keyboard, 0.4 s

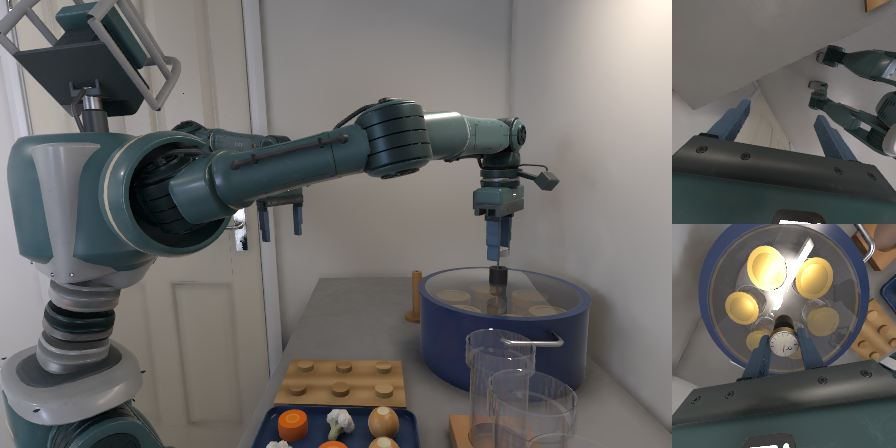R 293 182 704, 0 100 0, -69 0 -72, 36. L -140 179 954, 0 100 -1, -69 -1 -73, 90. Base. Camera 392, -1 17 99, 100 4 0

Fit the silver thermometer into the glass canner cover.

R> d1 f23 x9
